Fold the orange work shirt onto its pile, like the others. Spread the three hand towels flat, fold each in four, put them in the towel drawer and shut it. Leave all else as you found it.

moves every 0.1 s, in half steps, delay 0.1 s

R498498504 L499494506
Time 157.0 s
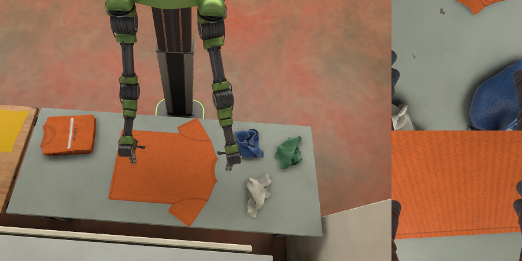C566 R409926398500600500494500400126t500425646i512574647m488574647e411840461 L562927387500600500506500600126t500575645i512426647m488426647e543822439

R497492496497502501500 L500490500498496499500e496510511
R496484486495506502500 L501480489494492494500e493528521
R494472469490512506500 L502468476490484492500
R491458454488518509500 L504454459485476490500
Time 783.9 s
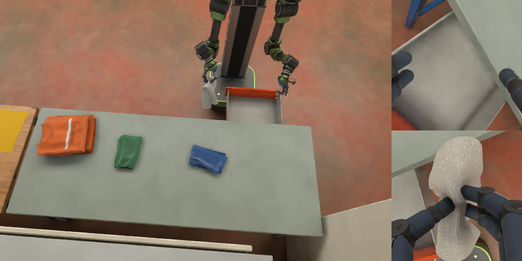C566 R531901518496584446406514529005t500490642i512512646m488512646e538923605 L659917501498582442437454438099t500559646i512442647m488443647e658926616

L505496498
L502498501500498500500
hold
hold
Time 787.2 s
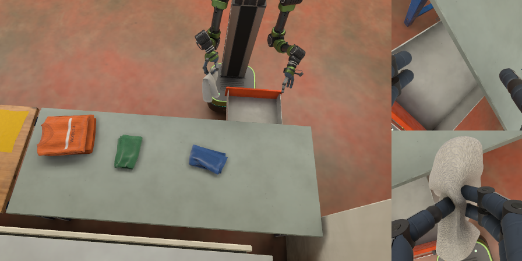C566 R531876518496584446406514529005t500490642i512512646m488512646e538898605 L660891500498582443439454436100t500559646i512442647m488442646e658901615

hold
B500503500
B502510500
B504521500
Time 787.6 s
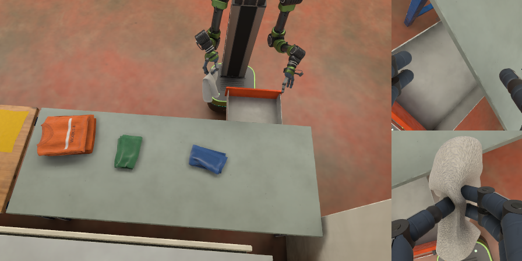C566 R531876518496584446406515529005t500490642i512512646m488512646e540898605 L660891500498582443439454436100t500559646i512442647m488442647e660901614

B506532499
B507542499
B509551500
B510557500
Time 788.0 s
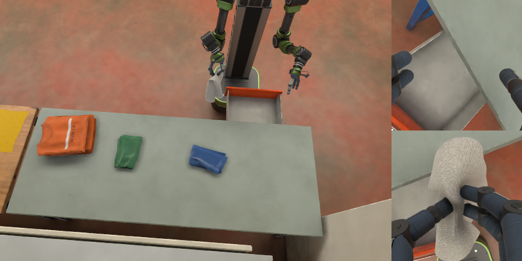C566 R546876514496584446406515530005t500490642i512512646m488512646e557898600 L675891496498582443439454436100t500559646i512442647m488442646e677901610

B511561499
B511563499
B512564499
B511562499
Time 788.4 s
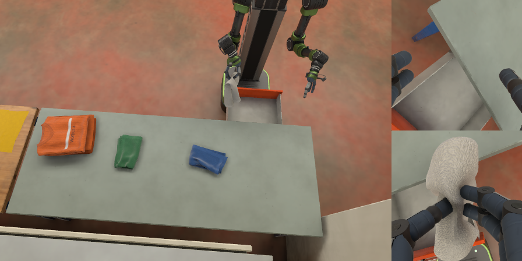C566 R573876508496584446406514530005t500490642i512512646m488512646e584898594 L702891490497582443439454436100t500559646i512442647m488442646e705901603

B510559499
B509553500
B509546500
B507538499
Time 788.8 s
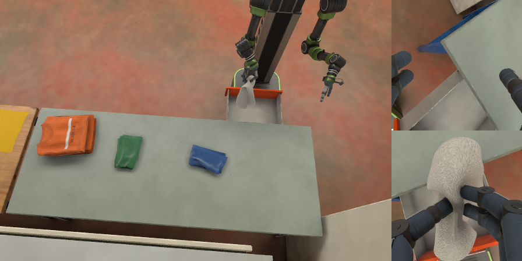C566 R599876502495584446406514530005t500490642i512512646m488512646e607898588 L728891483497582443439453436100t500559646i512442647m488442646e728901597

B505528499
B503516500
B501506500
hold
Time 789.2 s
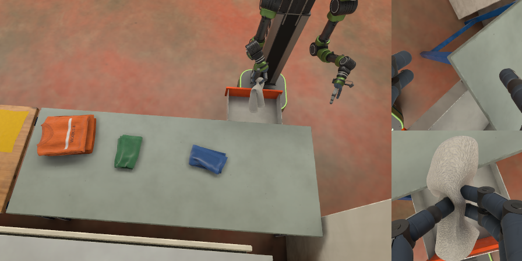C566 R609876499495584446406514530005t500490642i512512646m488512646e616898586 L738891481497582443438453436100t500559646i512442647m488442646e736901595

hold
hold
hold
hold
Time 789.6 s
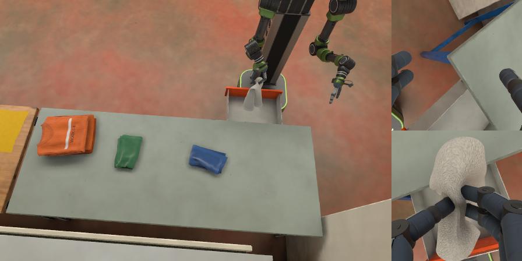C566 R607876499496584446406515530005t500490642i512512646m488512646e615898586 L736891481497582443438454437100t500559646i512442647m488442646e736901595

hold
R513500500502498501500
R527502497504494502500
R550504488507490504500
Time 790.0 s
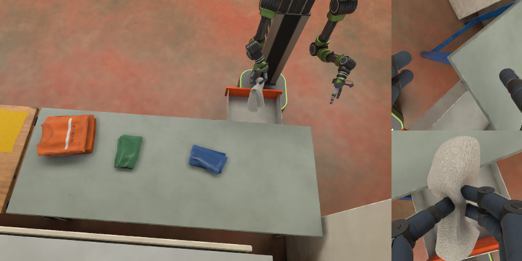C566 R609877499495584446405514529005t500490642i512512646m488512646e616898586 L737891481497582443438453437100t500559646i512442647m488442646e736901595

R566506484508488507500
R579506481510486508500
R580508482510484508500
R580508482511484506500
